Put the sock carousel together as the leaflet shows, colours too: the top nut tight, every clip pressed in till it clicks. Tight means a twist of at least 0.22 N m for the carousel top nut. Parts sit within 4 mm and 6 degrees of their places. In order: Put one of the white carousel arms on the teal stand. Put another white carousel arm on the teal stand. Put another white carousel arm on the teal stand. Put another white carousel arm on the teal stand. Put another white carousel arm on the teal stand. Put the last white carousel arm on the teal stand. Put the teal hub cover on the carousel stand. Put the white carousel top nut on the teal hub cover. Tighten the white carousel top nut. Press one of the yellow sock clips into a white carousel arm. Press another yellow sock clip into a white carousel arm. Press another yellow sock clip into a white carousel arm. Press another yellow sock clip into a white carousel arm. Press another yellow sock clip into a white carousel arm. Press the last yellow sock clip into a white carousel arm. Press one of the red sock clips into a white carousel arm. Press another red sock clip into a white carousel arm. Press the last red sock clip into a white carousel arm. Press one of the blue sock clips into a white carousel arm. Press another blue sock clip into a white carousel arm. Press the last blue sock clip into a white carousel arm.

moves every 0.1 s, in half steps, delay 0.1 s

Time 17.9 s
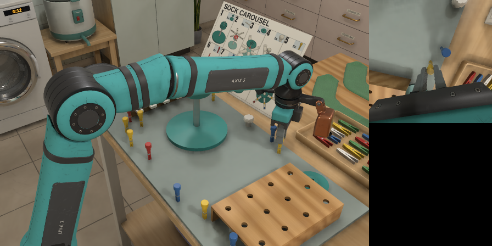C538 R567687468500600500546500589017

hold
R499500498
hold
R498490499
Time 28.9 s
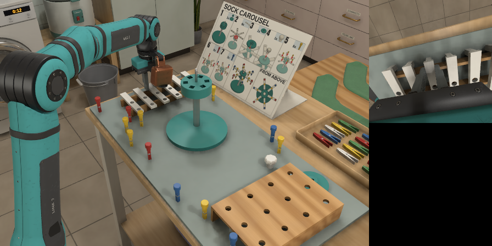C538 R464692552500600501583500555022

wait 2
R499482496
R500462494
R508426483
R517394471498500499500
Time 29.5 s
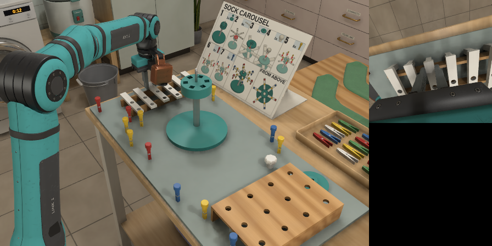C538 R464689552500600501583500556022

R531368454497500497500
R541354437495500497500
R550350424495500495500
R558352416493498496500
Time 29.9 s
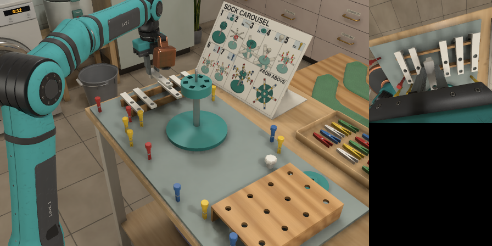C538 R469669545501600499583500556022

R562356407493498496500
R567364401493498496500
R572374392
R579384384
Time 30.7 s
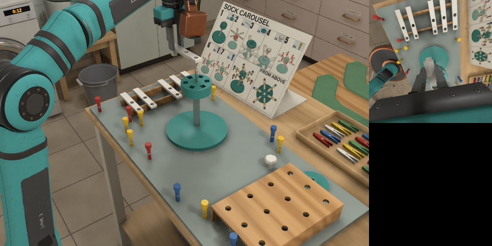C538 R493632512502600496582500557022

R596480362505498503500
R589508375505498503500
R568544405
R545574438
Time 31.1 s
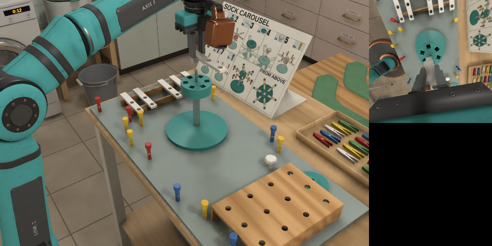C538 R509631490500600500582500558022

R522582467
R508570485
R502544493502500499500
hold
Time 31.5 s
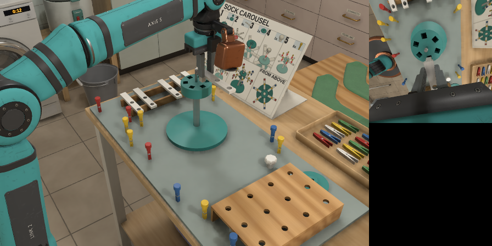C538 R512642487500600500582500558022

hold
R499500496500500500500
hold
hold
R499500496
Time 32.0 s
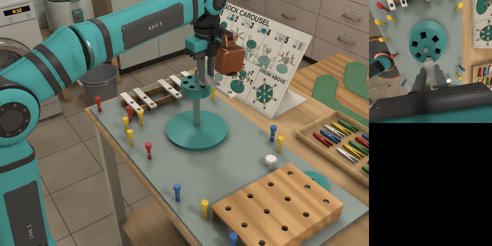C538 R512644486500600500582500558022

R499502496500498500500
R499506496
R497510497
R498516499
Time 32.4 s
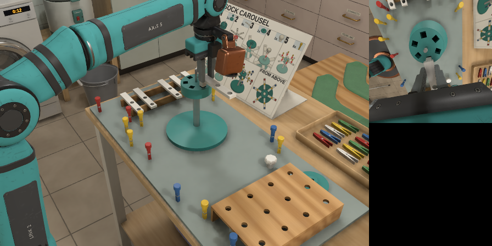C538 R512645486500600500581500558022

R498522499
R499530496
R499534496
R499526496
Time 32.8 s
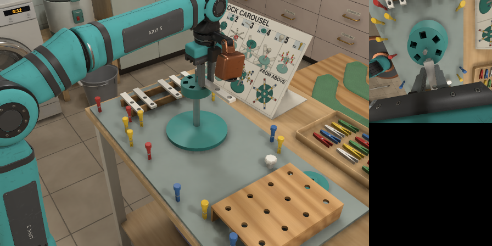C538 R512649486500600500581500558022

R499518496
hold
hold
hold
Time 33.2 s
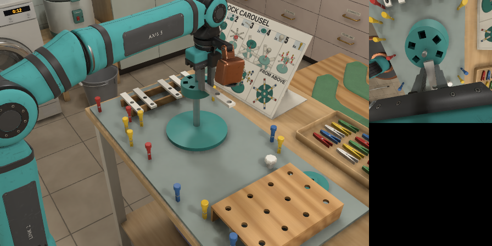C538 R512651486500600501581500558022

R499502496500500500510
hold
hold
hold
R498494499
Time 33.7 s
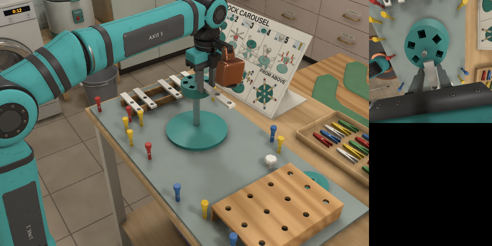C538 R512652486500600501581500558032

R498482499
R496464501500500500505
R487440514
R471424533
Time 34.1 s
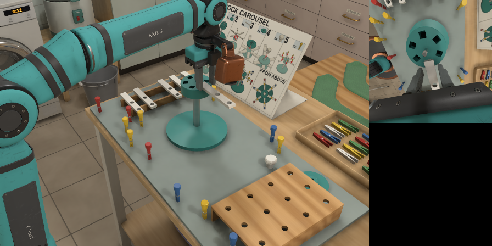C538 R512649486500600500581500558037

R452422567
R434434601500502500500
R424466626
R422498641500502500500
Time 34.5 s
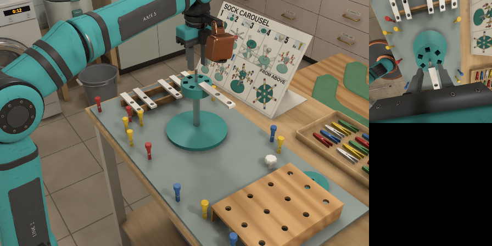C538 R505638497500600500582500558037

R425530644
R429550645
R433566642502502501500
R434578638
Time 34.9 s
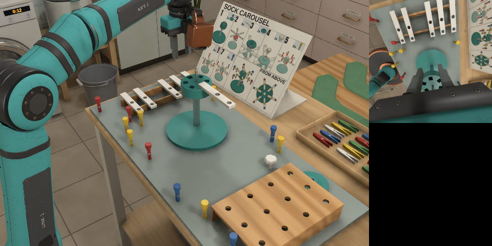C538 R493642520501600500582500557037

R436590631
R439600626500502500500
R441608619
R445616612
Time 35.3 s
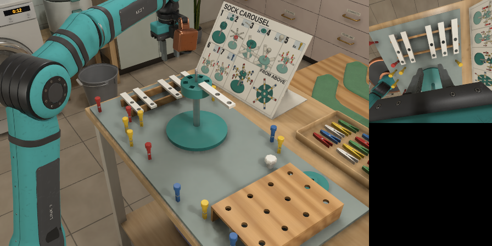C538 R484656541500600500583500556037

R452620598502502501500
R458616584
R472596557
R482572532
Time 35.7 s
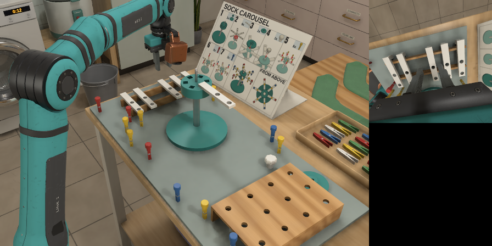C538 R476675557500600500583500555037

R493540512
hold
R498506501
hold
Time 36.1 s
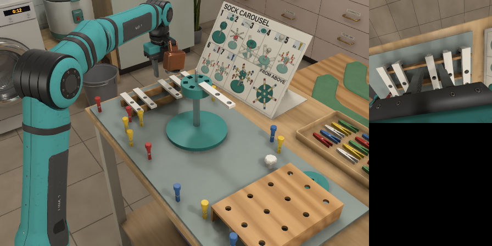C538 R475682560500600500583500555037

hold
hold
R499516496
R499534496
R499550496
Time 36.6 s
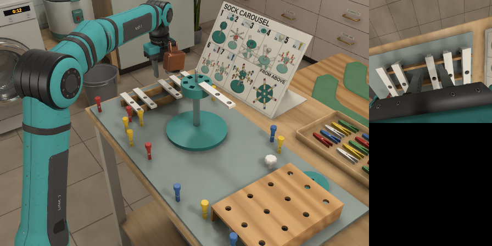C538 R475684560500600500583500555037

R499550498
R499536498
R499518498
hold
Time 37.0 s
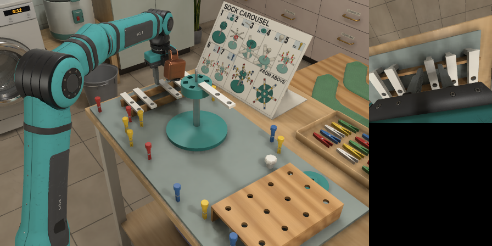C538 R475691560500600500583500555037

hold
R497498497500500500463
hold
hold
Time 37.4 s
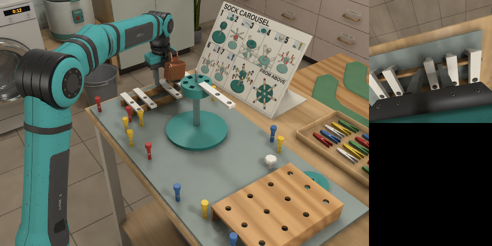C538 R475692560500600500583500555029

R499498498
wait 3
R499482498
R498466494500502500500
R499436480502510499500
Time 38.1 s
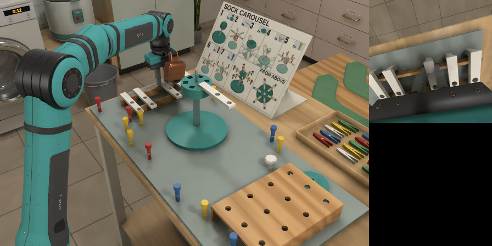C538 R475692560500600500583500555022

R501410458502518499500
R505392426502530499500
R512386399501538502500
R517388379501544502500
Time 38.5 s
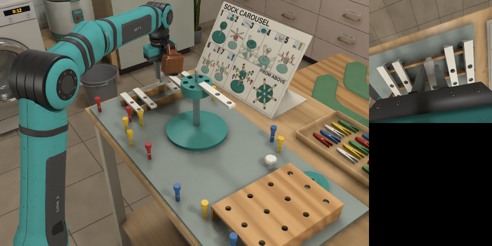C538 R475680555500600501587500548022

R521392368500546500500
R523396363500548500500
R526400358500548500500
R530402357500548500500
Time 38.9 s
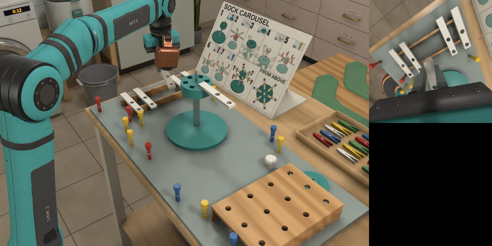C538 R479662533500600502597500522022

R532404357498548501500
R534408356498548501500
R540416355498550499500
R550428354498552499500
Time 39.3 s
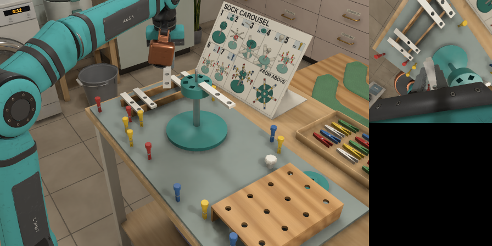C538 R484649514500600502600500499022

R559444358498554499500
R570470382496552501500
R575496409496544501500
R560518445496530501500
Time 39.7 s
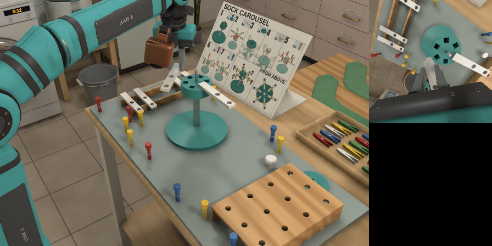C538 R494639490500600502595501468022

R538530471498518499500
R515524488
hold
hold
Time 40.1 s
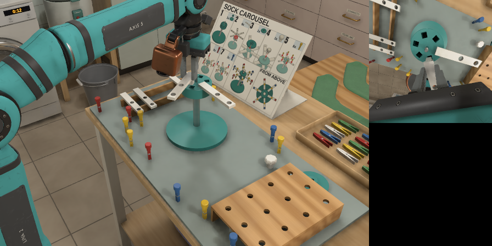C538 R500643485500600500591500458022

R499500498
hold
hold
R499500498
R498502499
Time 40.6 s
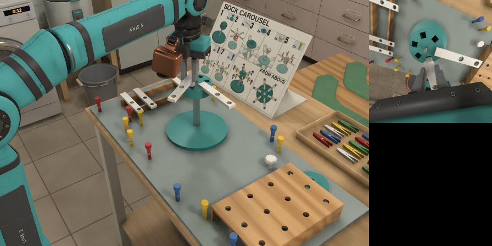C538 R500644485500600500591500458022

R497508497
R497512497
R499516496
R499522498
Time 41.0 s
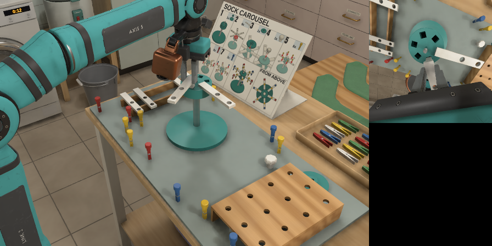C538 R500645485500600500591500458022

R499528496
R497530497
R497524497
R498518499
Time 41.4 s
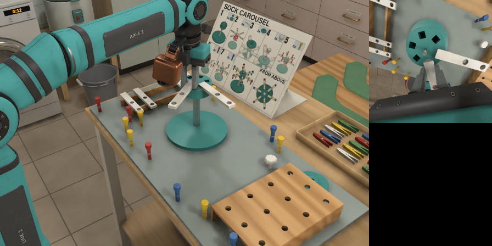C538 R500650485501600501591500458022

hold
R499504496
hold
hold
R499500496500500500510
